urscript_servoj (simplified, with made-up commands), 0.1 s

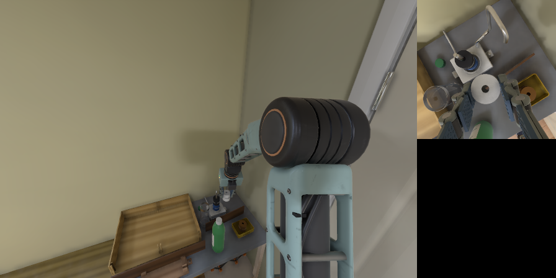R joints 15 17 10 114 -5 31 2, 542 -57 209, 32 -3 -95, -7 -100 1, 37. Torso joints 442. Base. Camera 12 121 741, 91 -14 -38, -15 -99 0
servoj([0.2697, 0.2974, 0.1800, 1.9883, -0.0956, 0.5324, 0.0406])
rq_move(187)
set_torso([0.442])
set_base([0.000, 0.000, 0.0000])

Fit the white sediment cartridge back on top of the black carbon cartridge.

servoj([0.2296, 0.3627, 0.1876, 1.8491, -0.1037, 0.6030, 0.0580])
rq_move(201)
